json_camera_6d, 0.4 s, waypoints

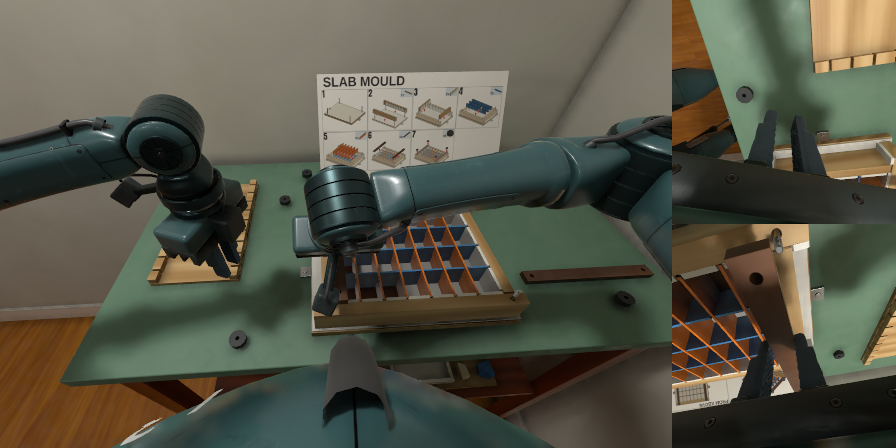R -1 41 461, -3 27 96, -100 5 -4, 23. L -164 59 427, 0 70 72, 30 -68 66, 17. Base. Head 3 46. Camera 476, 0 -70 -72
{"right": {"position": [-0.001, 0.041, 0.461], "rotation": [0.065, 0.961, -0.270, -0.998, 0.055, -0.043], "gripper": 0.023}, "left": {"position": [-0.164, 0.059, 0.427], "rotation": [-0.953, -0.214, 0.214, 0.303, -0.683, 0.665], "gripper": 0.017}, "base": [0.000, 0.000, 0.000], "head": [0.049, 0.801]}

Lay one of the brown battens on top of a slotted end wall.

{"right": {"position": [-0.015, 0.049, 0.464], "rotation": [0.065, 0.961, -0.269, -0.997, 0.054, -0.048], "gripper": 0.001}, "left": {"position": [-0.164, 0.059, 0.427], "rotation": [-0.953, -0.214, 0.214, 0.303, -0.683, 0.665], "gripper": 0.017}, "base": [0.000, 0.000, 0.000], "head": [0.051, 0.801]}
